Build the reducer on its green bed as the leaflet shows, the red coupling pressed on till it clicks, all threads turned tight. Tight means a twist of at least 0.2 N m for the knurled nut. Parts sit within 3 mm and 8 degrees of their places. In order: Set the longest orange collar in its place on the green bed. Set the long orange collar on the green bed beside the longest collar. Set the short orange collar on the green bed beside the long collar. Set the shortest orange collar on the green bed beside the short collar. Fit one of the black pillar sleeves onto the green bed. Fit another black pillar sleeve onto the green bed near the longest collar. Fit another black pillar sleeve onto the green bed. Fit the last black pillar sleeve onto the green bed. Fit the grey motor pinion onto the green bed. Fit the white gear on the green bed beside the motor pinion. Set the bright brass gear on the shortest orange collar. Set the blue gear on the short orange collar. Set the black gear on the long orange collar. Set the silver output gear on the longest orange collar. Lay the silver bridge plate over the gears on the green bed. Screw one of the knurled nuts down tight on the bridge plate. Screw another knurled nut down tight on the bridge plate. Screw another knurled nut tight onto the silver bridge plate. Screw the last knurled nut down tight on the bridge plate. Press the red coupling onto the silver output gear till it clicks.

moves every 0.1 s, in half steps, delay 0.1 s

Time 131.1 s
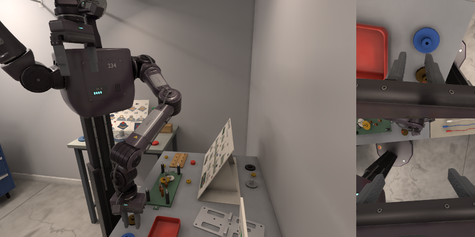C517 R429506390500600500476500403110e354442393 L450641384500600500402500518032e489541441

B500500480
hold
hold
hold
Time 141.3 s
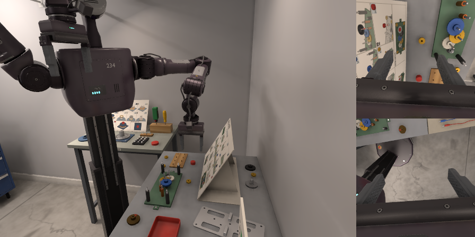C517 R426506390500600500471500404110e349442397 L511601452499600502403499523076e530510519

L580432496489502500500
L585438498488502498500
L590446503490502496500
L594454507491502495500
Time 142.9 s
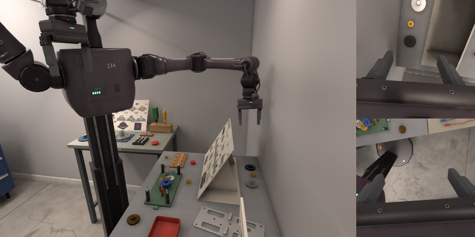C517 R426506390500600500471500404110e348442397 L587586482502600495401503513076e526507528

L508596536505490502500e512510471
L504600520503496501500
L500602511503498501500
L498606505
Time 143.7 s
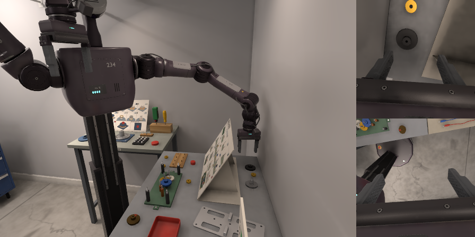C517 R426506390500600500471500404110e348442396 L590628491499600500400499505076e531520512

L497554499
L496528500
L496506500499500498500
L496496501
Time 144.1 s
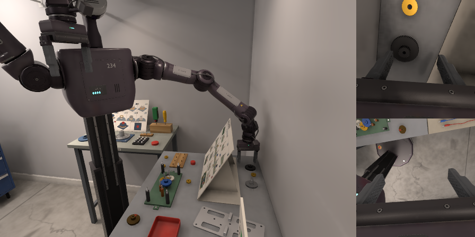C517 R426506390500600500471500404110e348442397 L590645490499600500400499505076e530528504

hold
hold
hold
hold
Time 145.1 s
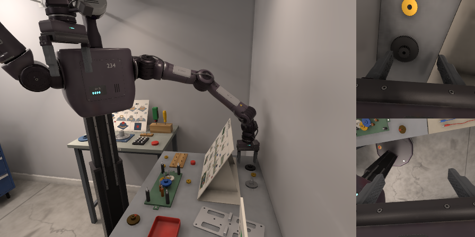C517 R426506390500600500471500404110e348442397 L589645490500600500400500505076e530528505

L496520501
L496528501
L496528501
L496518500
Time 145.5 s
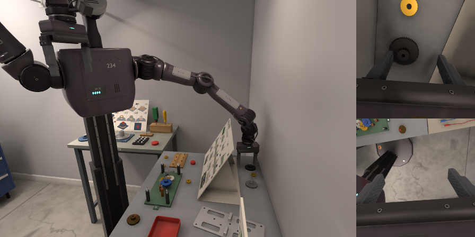C517 R426506390500600500471500404110e348442397 L589649491500600500400500505076e529532502

L496506500
hold
hold
L496496501500500500460
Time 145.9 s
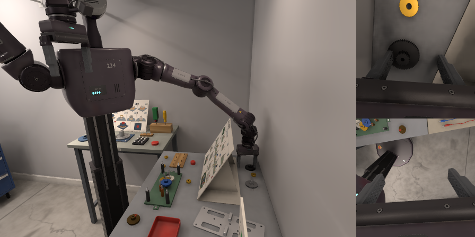C517 R426506390500600500471500404110e348442397 L589652491500600500400500505076e528535500

L496496501500500500460
L496496500500500500460
L496496500499500498460
L496496501499500498460
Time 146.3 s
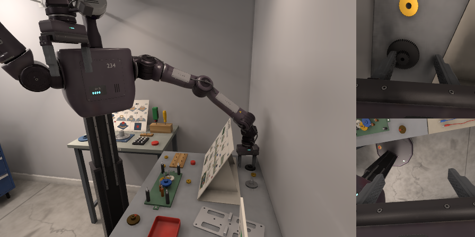C517 R426506390500600500471500404110e348442397 L589652491499600500400499505057e528535500

L496496501500500500460
L496496501500500500464
L496498500
hold
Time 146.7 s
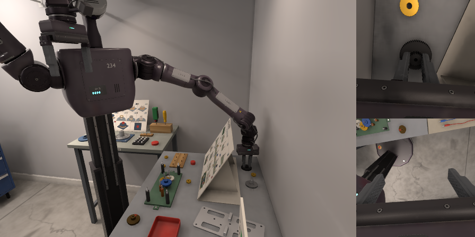C517 R426506390500600500471500404110e348442397 L590651491500600500400500505019e528535500

hold
hold
hold
L496464500
L496430500
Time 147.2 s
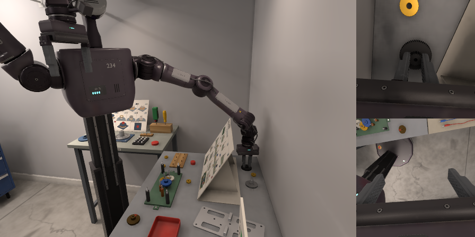C517 R426506390500600500471500404110e348442397 L589651491500600500400500506019e528535500

L497406503
L494398502
L494392500
L493392499
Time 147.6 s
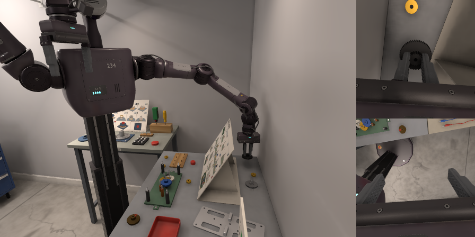C517 R426506390500600500471500404110e348442397 L590630491500600500400500505019e531520513

L493396492
L490398485498500501500
L486400476
L480402467496498500500
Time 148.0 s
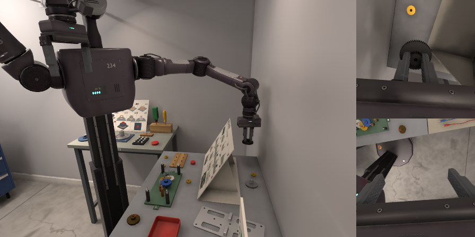C517 R426506390500600500471500404110e348442397 L589610489500600499400500506019e529511523

L473408455493498499500
L467414446493500499500
L463424435493500499500
L461432430493498499500e502484495
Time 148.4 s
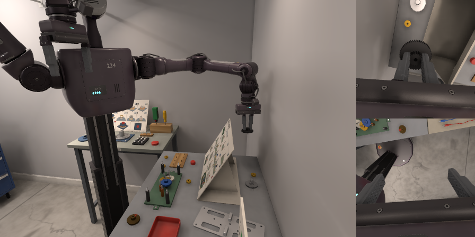C517 R426506390500600500471500404110e348442397 L583588478502600494400502505019e526507529

Re504496494 L453440426491500499500e503480492
Re505500496 L444446426491500499500e501478493
L432458433492500501500e499484496
L420468442494500502500e500488496
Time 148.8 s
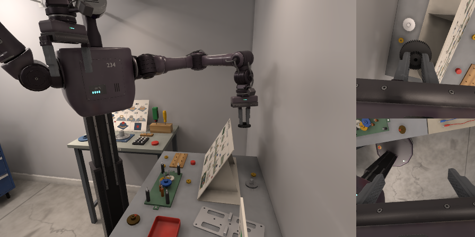C517 R426506389500600500471500404110e348442396 L572575461503599488400504504019e526504529

L408488455497500503500e500498500
L402506466498500505500e497500503
L400522478499500507500
L399530485501502508500
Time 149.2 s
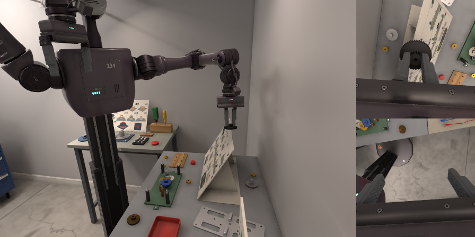C517 R426506390500600500471500404110e348443397 L552574452500599486400501504019e526503530

L400540488
L404544491500500504500
L406548493
L409552494
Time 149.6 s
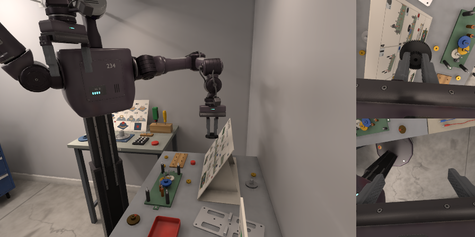C517 R426506390500600500471500404110e349442397 L531584449497599486400497504019e525505531

L411556493500498500500
L413558494499498498500
L415558493499498498500
L416558495501498497500
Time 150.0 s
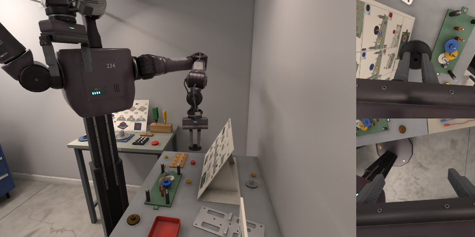C517 R426506390500600500471500404110e349442397 L512597448497599486400498503019e527506527

L414558496504498499500
L412556495506496498500
L412556495508496499500
L412556497509496501500
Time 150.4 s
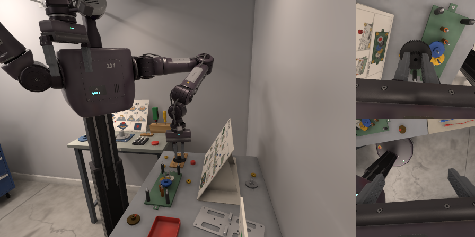C517 R426506390500600500471500404110e349442397 L493610447499599490400499500019e532508511

L415556498511496500500
L419554496510496498500
L434550497508498499500
L452544500506498500500
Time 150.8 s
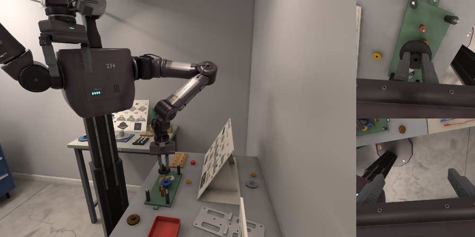C517 R426506389500600500471500404110e349442397 L475623446500600498400500497019e532517485

L475540502e485526463
L493536503
L499522503
hold
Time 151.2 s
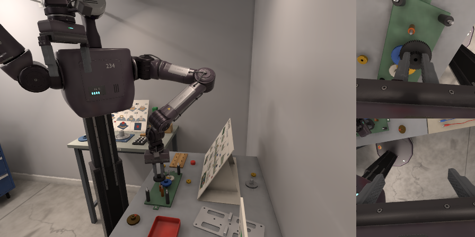C517 R425506389500600500471500404110e349442397 L471632446500600500400500496019e529524475

hold
hold
hold
L499502503
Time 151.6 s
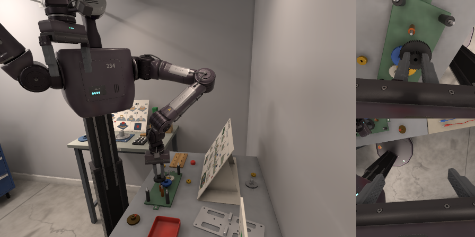C517 R426506390500600500471500404110e349443397 L471632446500600500400500496019e529525475

L500506504
L500508504
L499508503
L499508503
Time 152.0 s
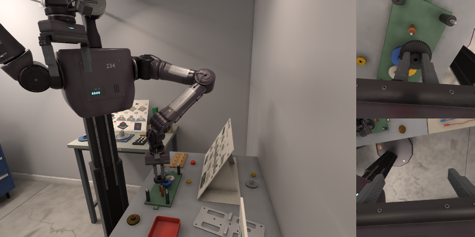C517 R426506390500600500471500404110e349443397 L471633446500600500400500496019e528525476

L498508501
hold
L498500501
L498498501500500500500
hold
L498502501
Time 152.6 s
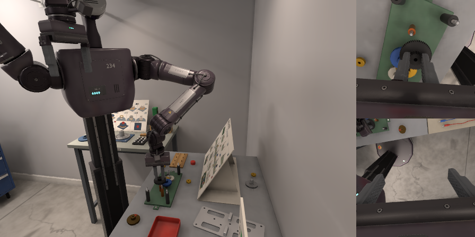C517 R426506390500600500471500404110e349443397 L471635446500600500400500496019e528526475

L498522501
L498540501500500500510
L498530501
hold
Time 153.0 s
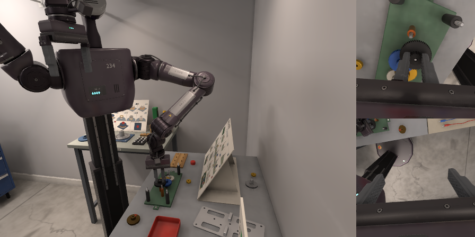C517 R426506390500600500471500404110e349443397 L471640446500600500400500496019e527529475

hold
hold
hold
hold
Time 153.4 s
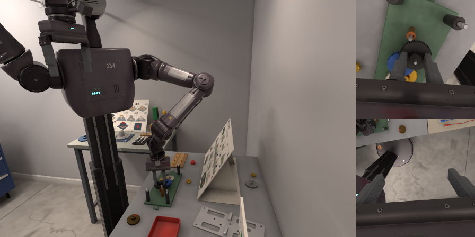C517 R425506389500600500471500404110e349443397 L471641446500600500400500496029e527530475

hold
hold
hold
L499500503
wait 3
L501480502
L503460501e509476505
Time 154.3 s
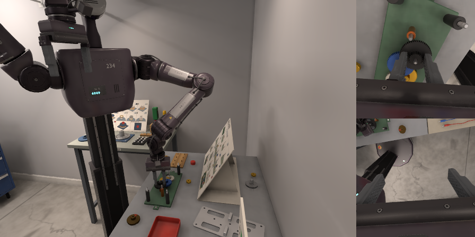C517 R426506389500600500471500404110e349443397 L471641446500600500400500496029e527530475

L516448502e513460512
L536444503500502500518
L558440505
L573436505500502500500
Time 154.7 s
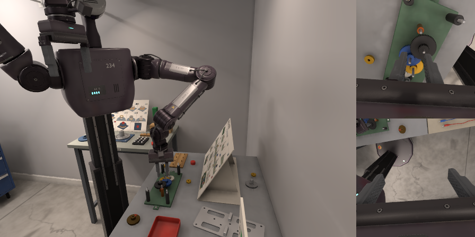C517 R425506389500600500471500404110e349442397 L475631446500600500400500497029e530522479

L580436506501504502500
L581436508
L579436509502502499500
L579436509502504499500
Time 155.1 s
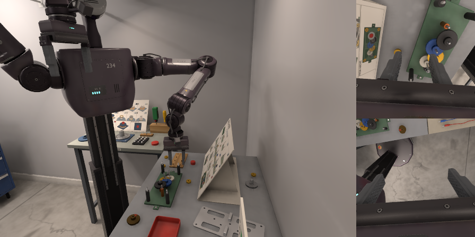C517 R426506390500600500471500404110e349442397 L495615448499600500400499499047e534511498

L579436509
L578434507502504499500
L578434507500506500500e488480544
L578436507499506503500e488482539
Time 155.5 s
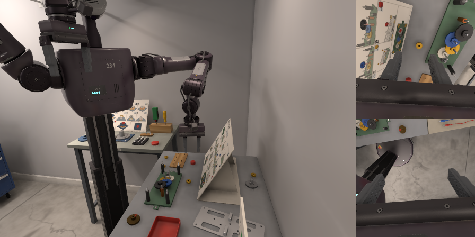C517 R426506390500600500471500404110e349442397 L513600449499600501400499503047e532505513

L579438509499508503500
L580438506499510503500
L582440506497512503500
L584444505497512503500
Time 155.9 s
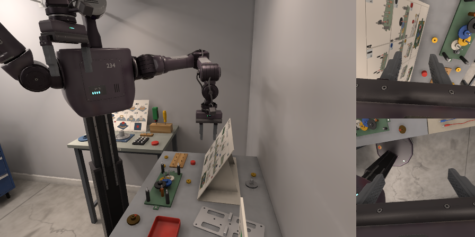C517 R426506390500600500471500404110e349442397 L531587451496600500401496510047e529502522

L587452506496512501500e500476494
L591462506498512501500e503466481
L596474509499508498500e506470472
L600488512500506496500
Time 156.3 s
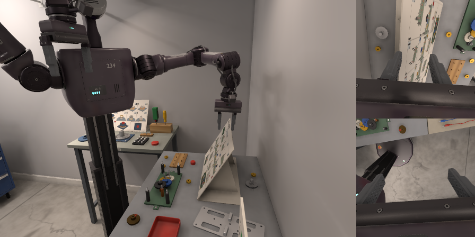C517 R426506390500600500471500404110e349442397 L552577452494600498402494519047e529498521

L600506512501504493500
L591528511503504492500
L575556510503502492500
L557578507502502495500
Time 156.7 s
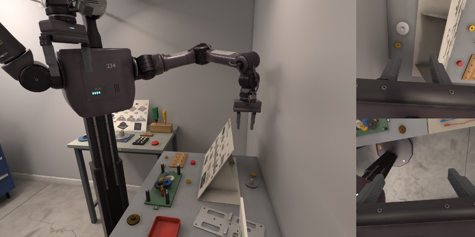C517 R426506390500600500471500404110e349443397 L572579454497600499402497521047e531495513

L536594505502502495500
L519600503
L506604504e507556469
L501604502
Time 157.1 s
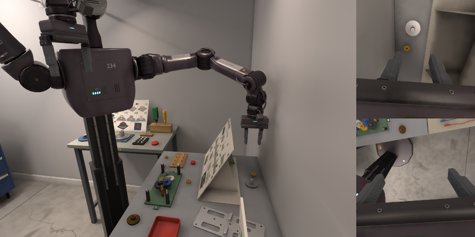C517 R426506390500600500471500404110e348443397 L582601455499600500403499523047e533501504

L496606501
L496604500
L496600501
L496594500
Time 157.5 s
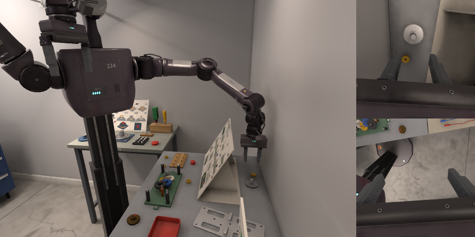C517 R426506390500600500471500404110e348443397 L582625455499600500403499522047e533513497

L494576500
L494554500
L496526501
hold
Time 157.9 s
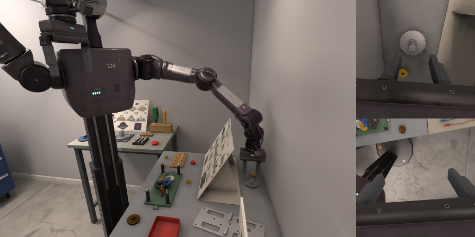C517 R426506390500600500471500404110e348443397 L582641455499600500403499522047e531525489

hold
hold
hold
L496496500
hold
